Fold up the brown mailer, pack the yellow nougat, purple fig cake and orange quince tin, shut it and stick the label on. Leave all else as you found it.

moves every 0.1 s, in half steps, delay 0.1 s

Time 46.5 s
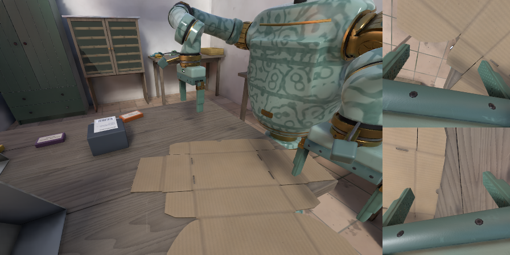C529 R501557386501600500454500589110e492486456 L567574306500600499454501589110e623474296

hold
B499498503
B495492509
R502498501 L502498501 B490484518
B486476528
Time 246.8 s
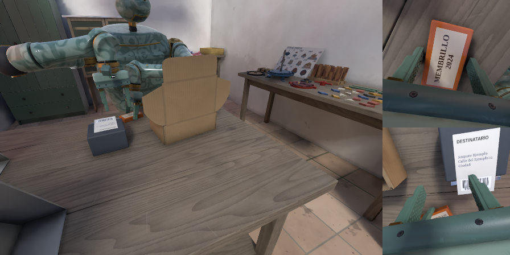C529 R432563398505600493415500448069e359520390 L426592439482597482431500572064e506541464

L500498500500500500494
hold
L499500502500500500494
hold
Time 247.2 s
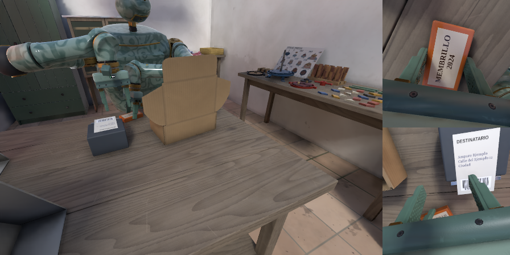C529 R432563398505600493415500448069e359520390 L426592439482597482430500572058e507541464

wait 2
L500486503
L500468503
L499438502
L506420499500496500500
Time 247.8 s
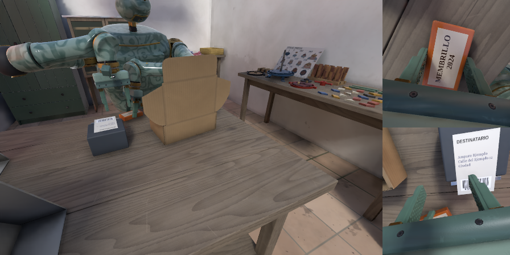C529 R432563398505600493415500448069e359520390 L426589439482597482430500572058e507539464

L539436492500476500500
L572462485500454500500e553460523
L589476483500444500500
L592478483500444500500
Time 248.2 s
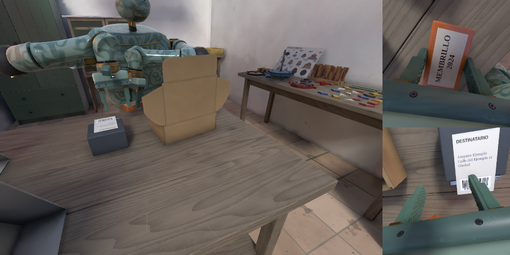C529 R432563398505600493415500448069e359520390 L436576437486597478416500554058e516525467

L592478483500442500500
L592478483500442500500
L592478483501442498500
L593478482501442498500
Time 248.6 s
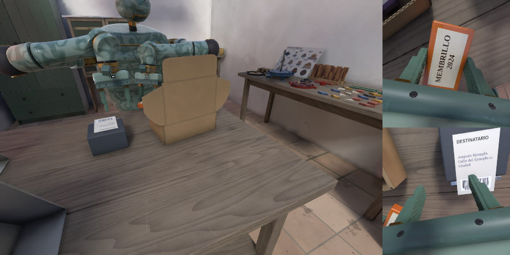C529 R432563398505600493415500448069e359520390 L453572434494596474402499520058e524519473

L592478483500444500500e536470538
L592476486500444500500e533474539
L592478486501442498500
L591476485500444497500
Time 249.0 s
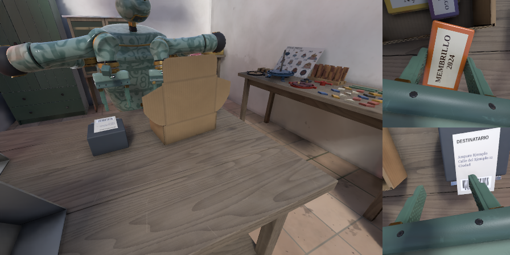C529 R432563398505600493415500448069e359520390 L476567430506597475404499473058e534510484

L588476485498460499500
L584478487500476500500
L552486492
L517494498
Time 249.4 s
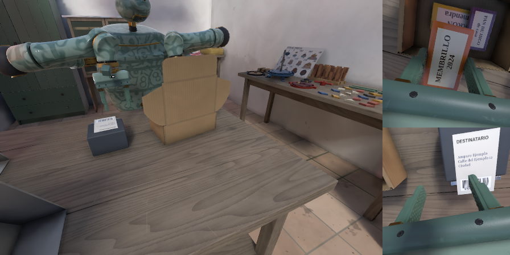C529 R432563398505600493415500448069e359520390 L493564427512597478414499449058e538507490

hold
L499498502498500499500
hold
hold
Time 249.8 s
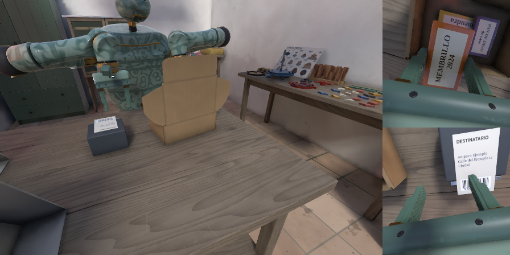C529 R432563398505600493415500448069e359520390 L495563427513597478414500448058e539507491

hold
hold
L497498500
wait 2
L499498502
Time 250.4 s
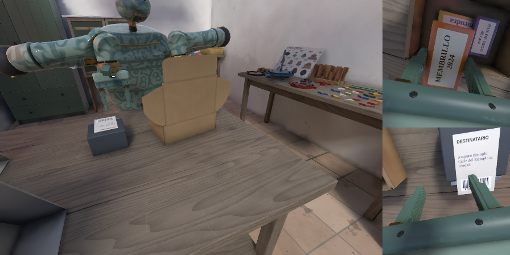C529 R432563398505600493415500448069e359520390 L495563427513597477414499448058e538507490

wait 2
L513518477
L525538456
L527554450
L522558459
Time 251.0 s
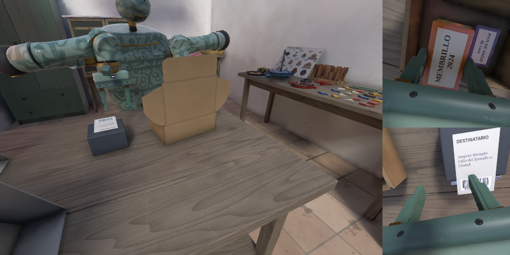C529 R432563398504600493415500448069e359520390 L499570419513597478414500448058e537514487

L513566477
L505570491
L501556498
L500534500
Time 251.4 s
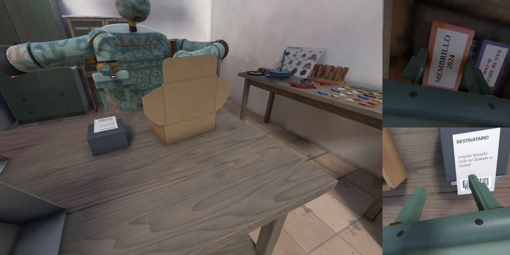C529 R432563398505600493415500448069e359520390 L501584416513597478414500448058e537523485

L499516502
L499510502500500500514
hold
hold
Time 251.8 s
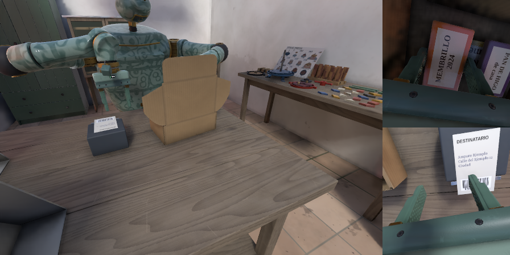C529 R432563398505600493415500448069e359520390 L501587416513597478414500448072e537525485

hold
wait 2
R512486501491484488496 L499458502
R523472500482468478500 L498420506
R526466503475462473495 L488406519
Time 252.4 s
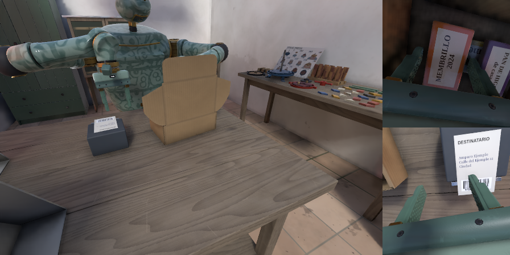C529 R434562398511599489419502441065e358521390 L501582416513597477414500448072e537520486

R526468503475462473500 L486416535500502500495e510450520
R526468503475462473495 L516434548491516498500
R528466504478462473500 L547452557482532496495
R529464505478460473496 L563460562478540496500
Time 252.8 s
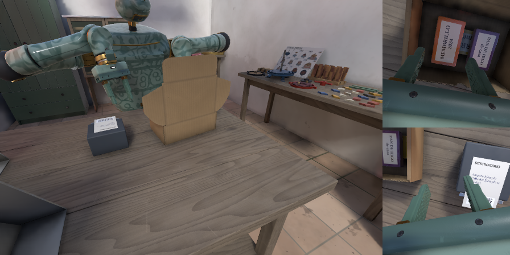C529 R439555398535591478440504420054e353526391 L502565424512595472410498455061e544514498

R526468505477464474500 L566460562477542494494
R513480503485478483500 L564460561478542493500
L563460562478542493495
R502498501 L563460562477542494500
